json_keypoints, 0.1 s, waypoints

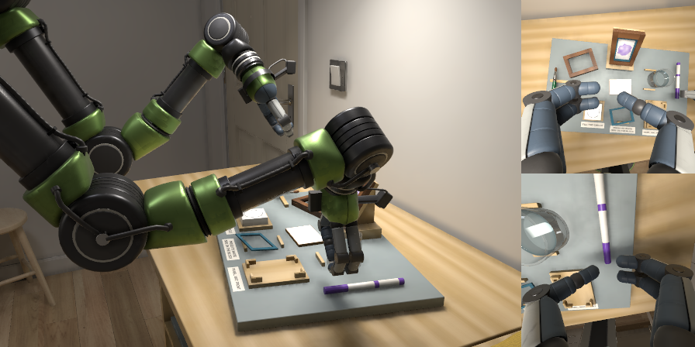R 629 -126 920, 0 0 -100, 1 -100 0, 21, tips 0 -20 129, 12 18 131, -12 18 131. L 619 150 1079, 50 0 -87, 0 -100 0, 22, tips 0 20 129, 12 -18 131, -12 -18 131. Base. Camera 384 -812 1310, 17 94 -30, 98 -18 -2
{"right": {"points": [629.2, -126.1, 1040.2, 629.0, -105.7, 920.2, 629.2, -147.0, 920.3], "thumb": [0.0, -20.0, 129.3], "index": [11.5, 18.5, 130.8], "middle": [-11.5, 18.5, 130.8]}, "left": {"points": [558.5, 150.8, 1182.7, 618.5, 129.6, 1078.8, 618.6, 171.3, 1078.7], "thumb": [0.0, 20.3, 129.3], "index": [11.5, -18.5, 130.7], "middle": [-11.5, -18.5, 130.7]}, "base": [0.0, 0.0, 0.000]}

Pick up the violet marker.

{"right": {"points": [630.3, -127.1, 992.0, 631.4, -105.6, 872.2, 631.6, -147.2, 871.9], "thumb": [0.0, -20.3, 129.5], "index": [11.5, 18.7, 130.9], "middle": [-11.5, 18.7, 130.9]}, "left": {"points": [558.9, 149.6, 1183.2, 618.3, 128.9, 1078.9, 618.2, 171.0, 1079.0], "thumb": [0.0, 20.6, 129.4], "index": [11.5, -18.8, 130.8], "middle": [-11.5, -18.8, 130.8]}}
